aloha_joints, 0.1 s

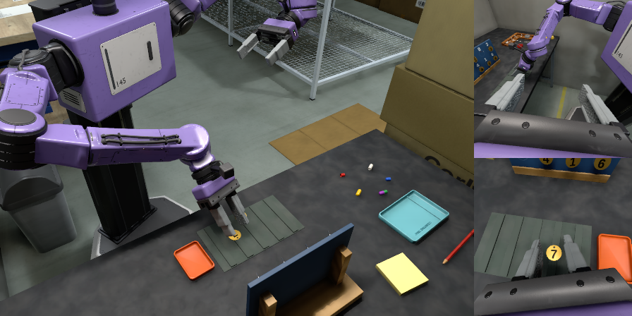R joints 99 43 65 108 23 78 63, 602 -186 893, 66 -14 -74, -10 -99 10, 38. L joints 150 59 31 108 27 -76 101, 441 143 1139, -14 -92 -37, -97 21 -14, 94. Torso joints 722. Camera 904 -635 1554, -42 63 -65, 83 56 1
[2.614, 1.022, 0.544, 1.882, 0.475, -1.335, 1.761, 1.00, 1.723, 0.758, 1.140, 1.891, 0.399, 1.355, 1.098, 0.40, 0.722]

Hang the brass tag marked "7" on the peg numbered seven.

[2.614, 1.022, 0.543, 1.882, 0.475, -1.336, 1.761, 1.00, 1.693, 0.780, 1.172, 1.895, 0.391, 1.353, 1.201, 0.40, 0.722]
